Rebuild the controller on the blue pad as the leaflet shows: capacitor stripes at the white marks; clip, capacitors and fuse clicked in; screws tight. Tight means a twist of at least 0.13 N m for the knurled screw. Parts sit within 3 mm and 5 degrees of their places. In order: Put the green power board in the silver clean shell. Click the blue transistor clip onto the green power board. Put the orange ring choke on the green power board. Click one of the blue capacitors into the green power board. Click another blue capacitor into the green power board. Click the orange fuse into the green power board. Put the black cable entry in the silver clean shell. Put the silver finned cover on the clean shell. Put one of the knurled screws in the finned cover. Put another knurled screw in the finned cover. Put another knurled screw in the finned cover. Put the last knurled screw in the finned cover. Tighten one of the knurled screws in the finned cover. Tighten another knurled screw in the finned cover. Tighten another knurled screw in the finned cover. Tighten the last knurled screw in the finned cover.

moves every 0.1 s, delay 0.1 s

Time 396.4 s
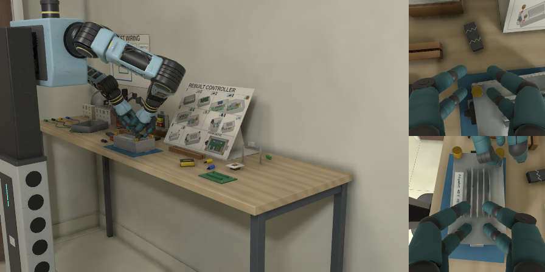C512 R431592718460582541571500570016t519484631i519516631m481517631r481485631e469525624 L419591749538587531564500423027t518521631i519479631m481478631r481523631e342521778

L493500500501426501500e554505473
Rm500510502 L493499499501426501500e554492475
L493499498501427502500e548487477
L494499497501427502500e541484479
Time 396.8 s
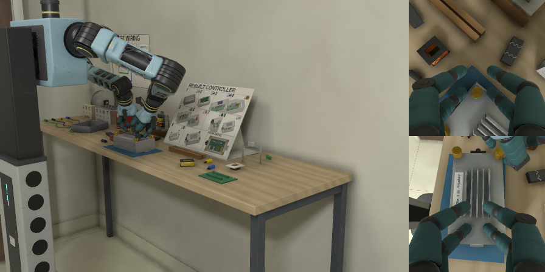C512 R431592718460582541571500570016t519484631i519516631m481517631r481484631e469525624 L417591751507587548599499486027t518521631i519479631m481478631r481523631e357525769

L494498496501427502500e534484482
Rm500509503 L496498496500427501500e524488486
Rm500508503 L496498495500427500500e514494491
Rr500487503 L498499495500427500500e505498496
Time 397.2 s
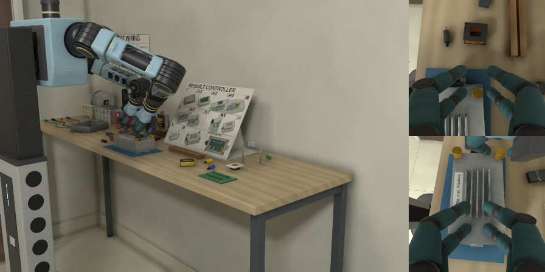C512 R431592718460582541571500570016t519484631i519516631m481517631r481484631e469525624 L414591749464587535569500572027t518521631i519479631m481478631r481523631e369520763

L499499494500427500500e498503501
L500500495500427500500
L500500495499428500500
Rm500508502 L501501496499432500500
